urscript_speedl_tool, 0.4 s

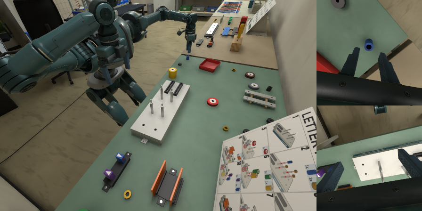R -172 300 499, 0 100 0, 44 0 90, 110. L 208 465 1065, 1 100 0, -7 0 100, 38. Base. Camera 542, -3 70 71, 100 5 0

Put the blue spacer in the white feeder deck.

speedl(in_tool([0.000, 0.000, 0.000, 0.00, 0.00, 0.00]), a=5) # right
rq_move(0) # right
speedl(in_tool([0.002, -0.002, 0.115, 0.00, 0.00, 0.02]), a=5) # left
rq_move(166) # left
set_base([0.000, 0.000, 0.000])
